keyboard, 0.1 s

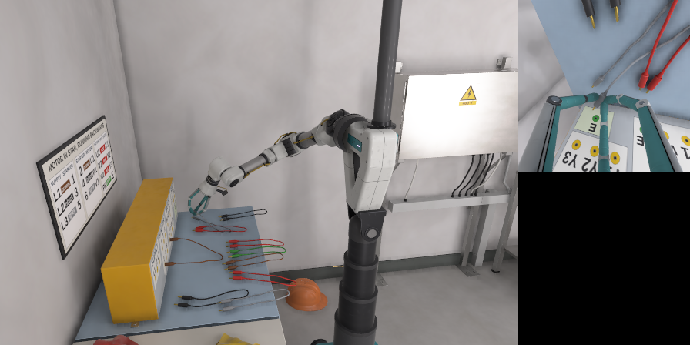R -330 767 1484, -51 84 20, -37 -1 -93, 6, tips 0 -17 199, 4 4 199, -5 3 198. Base. Camera 1675, -1 36 93, 100 3 0

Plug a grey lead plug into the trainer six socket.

> d3 r22 w8 q1 x1
